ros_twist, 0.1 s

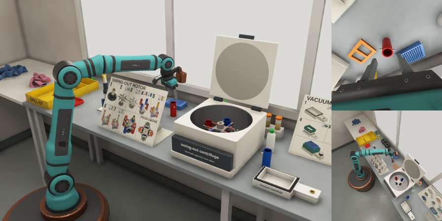R 775 -167 958, 20 -3 -98, 17 99 0, 54. Base. Camera -511 -1527 1773, 60 67 -44, 73 -68 -3

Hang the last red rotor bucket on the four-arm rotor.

twist: {linear: {x: 0.023, y: 0.006, z: -0.104}, angular: {x: 0.00, y: 0.00, z: 0.00}}
gripper: {position: 0.054}
cmd_vel: {linear: {x: 0.000, y: 0.000}, angular: {z: 0.00}}
